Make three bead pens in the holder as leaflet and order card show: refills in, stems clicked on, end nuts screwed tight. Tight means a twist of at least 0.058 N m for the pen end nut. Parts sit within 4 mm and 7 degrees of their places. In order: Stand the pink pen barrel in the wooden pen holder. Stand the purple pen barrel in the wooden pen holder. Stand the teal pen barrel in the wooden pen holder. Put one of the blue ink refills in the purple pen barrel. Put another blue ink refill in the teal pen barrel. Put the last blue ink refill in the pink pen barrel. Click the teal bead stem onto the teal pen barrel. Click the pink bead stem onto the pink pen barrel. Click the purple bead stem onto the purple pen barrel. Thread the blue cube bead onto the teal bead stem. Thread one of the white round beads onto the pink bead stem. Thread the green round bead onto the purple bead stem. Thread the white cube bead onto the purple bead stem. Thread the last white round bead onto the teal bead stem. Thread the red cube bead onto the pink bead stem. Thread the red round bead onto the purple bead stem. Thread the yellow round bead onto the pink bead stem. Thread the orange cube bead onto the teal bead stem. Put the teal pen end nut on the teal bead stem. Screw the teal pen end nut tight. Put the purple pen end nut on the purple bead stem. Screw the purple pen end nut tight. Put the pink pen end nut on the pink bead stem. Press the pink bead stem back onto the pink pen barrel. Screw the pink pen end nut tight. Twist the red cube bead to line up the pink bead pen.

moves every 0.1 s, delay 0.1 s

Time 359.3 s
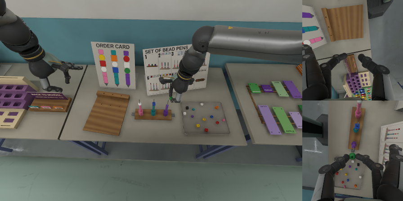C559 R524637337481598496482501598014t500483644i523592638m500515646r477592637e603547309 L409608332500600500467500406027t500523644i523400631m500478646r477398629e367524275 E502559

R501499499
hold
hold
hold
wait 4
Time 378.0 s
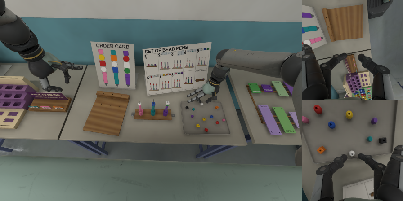C559 R580676357493598483400494504027t500477645i523601631m500522647r477600632e601561309 L409608332500600500467500406027t500523644i523400631m500478646r477398629e367524274 E502559

R500504499
R500505499
R500505499
R500505499
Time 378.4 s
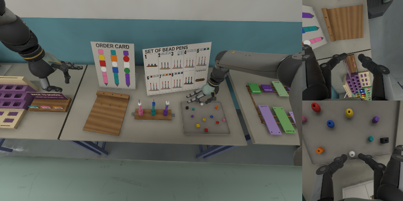C559 R580679357493598483400494504027t500477645i523601631m500522647r477600632e600563310 L409608332500600500467500406027t500523644i523400631m500478646r477398629e367524274 E502559

R501504499
R501505499
R500505498500499500500
R500505498
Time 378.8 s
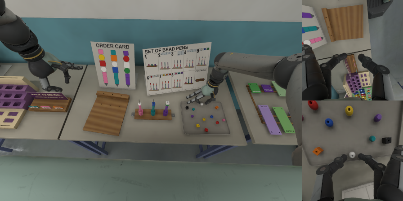C559 R580681357493598483400494504027t500477645i523601631m500522647r477600632e599565310 L409608332500600500467500406027t500523644i523400631m500478646r477398629e367524274 E502559

R501505499
R501505499
R500504499
R500503499
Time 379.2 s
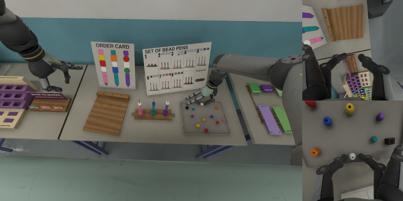C559 R580683357494598483400494504026t500477645i523601631m500522647r477600632e597567310 L409608332500600500467500406027t500523644i523400631m500478646r477398629e367524274 E502559

R500499498
hold
hold
R501499499
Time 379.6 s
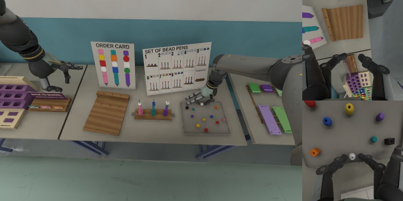C559 R580683357494598483400494504027t500477645i523601631m500522647r477600632e597567310 L409608332500600500467500406027t500523644i523400631m500478646r477398629e367524275 E502559

hold
hold
Rt500503500i500502498m500496500r500503497
Rt500507500m500494500
Rt500507500m500494500
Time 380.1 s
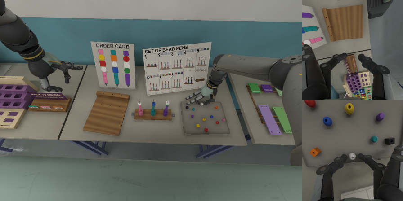C559 R580683357494598483400494504024t500478645i523601631m500520647r477599632e597567310 L409608332500600500467500406027t500523644i523400631m500478646r477398629e367524274 E502559

Ri500502498m500494500
Rt500505500m500494500
Rt500502499m500496498r500503497
Rt500503498i500499500m500495497r500501499
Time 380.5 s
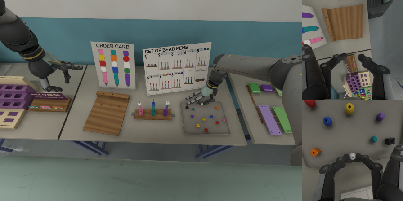C559 R580683357494598483400494504014t500483645i523600631m500515647r477599632e597567310 L409608332500600500467500406027t500523644i523400631m500478646r477398629e367524274 E502559

Rt500505498i500498502m500493497r500499500
Rt500505499i500498502r500499501
hold
R500492498
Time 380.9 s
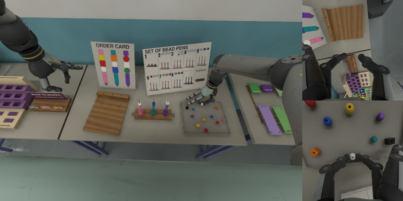C559 R580683357494598483400494504012t500484645i523597634m500514647r477595635e597567310 L409608332500600500467500406027t500523644i523400631m500478646r477398629e367524274 E502559

R499480498
R490468497501503501500i500499501r500499500
R474461493502507501500
R462460491502510502500
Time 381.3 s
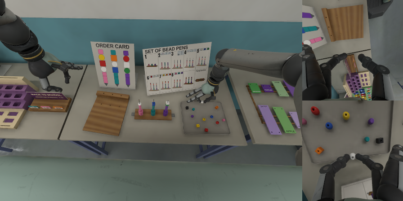C559 R578676357493598484400494505012t500484645i523597634m500514647r477596635e602561309 L409608332500600500467500406027t500523644i523400631m500478646r477398629e367524274 E502559

R454460490503512502500r500496503
R451462491503513502500e505484498
R450463492502513502500
R449463492500514502500
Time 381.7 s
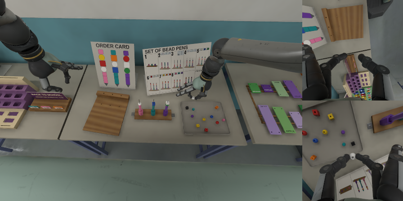C559 R557656353488599491404490524012t500484645i523596635m500514647r477592637e608553306 L409608332500600500467500406027t500523644i523400631m500478646r477398629e367524275 E502559

R449464491499516502500
R448465491498517502500
R448468490497518501500e477489514 Le501500502
R445471489496518500500e470481517
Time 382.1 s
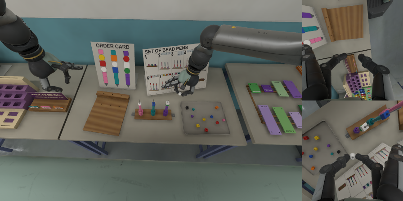C559 R534641349483598493413488547012t500484645i523596635m500514647r477591638e604549309 L409608332500600500467500406027t500523644i523400631m500478646r477398629e367524274 E502559

R446476488496517499500e466485517
R451484487496515499500e466494514
R456491487496513500500e469500512
R468500489497510500500e475498508
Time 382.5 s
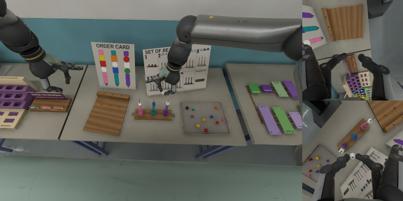C559 R512633343483598492427492567012t500484645i523596635m500514647r477591638e591544315 L409608332500600500467500406027t500523644i523400631m500478646r477398629e367524275 E502559

R481508493499506500500e484498506
R493511496500503500500e492504503
R498504499500501501500e495501501
Re500503501
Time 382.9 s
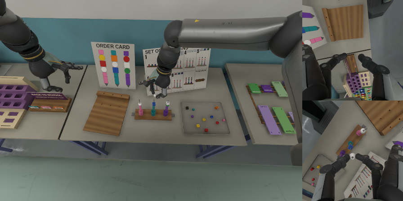C559 R504636341482598492432494573012t500484645i523596635m500514647r477591638e583543318 L409608332500600500467500406027t500523644i523400631m500478646r477398629e367524275 E502559

hold
hold
hold
hold
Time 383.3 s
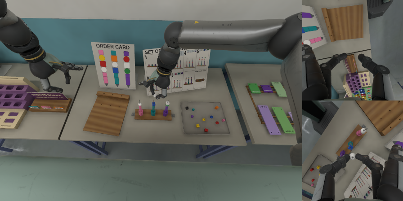C559 R504636341481598492432494573012t500484645i523596635m500514647r477591638e583545318 L409609332500600500467500406027t500523644i523400631m500478646r477398629e367524275 E502559

hold
R502500499
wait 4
Rm500494498
hold
hold
R499500495499500499500
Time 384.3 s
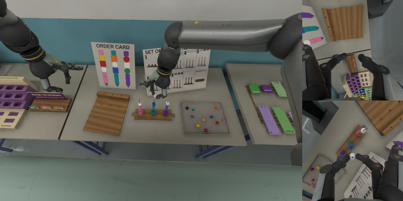C559 R504637341482598491432494573012t500484645i523596635m500514647r477591638e583545318 L409608332500600500467500406027t500523644i523400631m500478646r477398629e367524275 E502559

R496501492
R495502492499500499500
R496502494499500499500
R499503496
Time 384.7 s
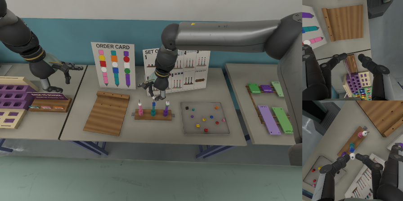C559 R502637339483598490432496573012t500484645i523596635m500514647r477591638e581545318 L409608332500600500467500406027t500523644i523400631m500478646r477398629e367524275 E502559

R502505498
R502508499
R502510499
R501512499
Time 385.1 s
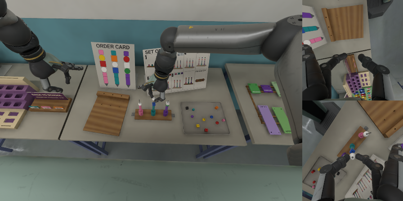C559 R502640338483598490432496573012t500484645i523596635m500514647r477591638e581547318 L409608332500600500467500406027t500523644i523400631m500478646r477398629e367524275 E502559

R500513498
R500512498
R501510498
R501508498
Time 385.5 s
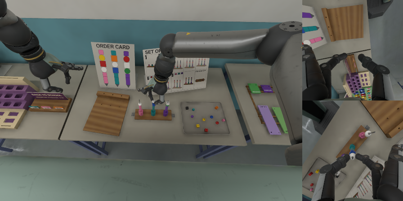C559 R502646338483598489432497574012t500484645i523596635m500514647r477591638e580550319 L409608332500600500467500406027t500523644i523400631m500478646r477398629e367524275 E502559

R501505499
R501502499
hold
hold
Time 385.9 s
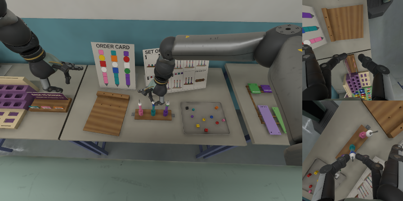C559 R502648338483598490432496573012t500484645i523596635m500514647r477591638e579552319 L409608332500600500467500406027t500523644i523400631m500478646r477398629e367524275 E502559

hold
Rt500502499m500497499
Rt500499500m500499500
Rm500501500
Rt500499500
Rt500499500m500501500
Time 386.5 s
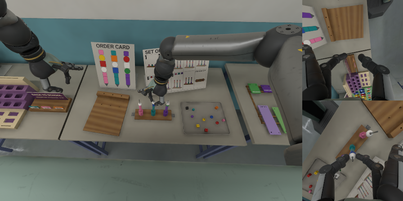C559 R502648338483598490432496573015t500483645i523596635m500516647r477591638e580552319 L409608332500600500467500406027t500523644i523400631m500478646r477398629e367524275 E502559

Rt500499500m500501500
Rt500495500m500505500r500501500
Rt500494500i500503497m500505500r500506496
Ri500505496r500508494
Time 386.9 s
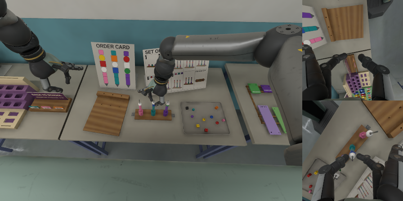C559 R502648338483598490432496573020t500480645i523596635m500518647r477592637e580552319 L409608332500600500467500406027t500523644i523400631m500478646r477398629e367524275 E502559

Ri500504497
Rr500505496
Ri500504496r500504496
R500496499
